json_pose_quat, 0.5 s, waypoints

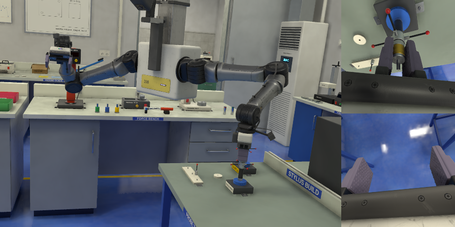R 505 -256 1204, 52 64 -57, 79 -61 4, 94. L 239 640 937, 0 0 -100, 88 48 0, 18. Base. Camera 1478 1315 1384, -74 -64 -21, -66 75 8
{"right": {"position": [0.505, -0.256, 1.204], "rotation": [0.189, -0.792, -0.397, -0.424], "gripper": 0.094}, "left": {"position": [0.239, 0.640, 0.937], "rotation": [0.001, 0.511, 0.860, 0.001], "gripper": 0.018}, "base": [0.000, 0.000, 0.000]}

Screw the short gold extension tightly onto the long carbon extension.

{"right": {"position": [0.504, -0.255, 1.203]}, "left": {"position": [0.238, 0.641, 0.938], "rotation": [0.004, 0.887, 0.462, -0.001], "gripper": 0.008}}
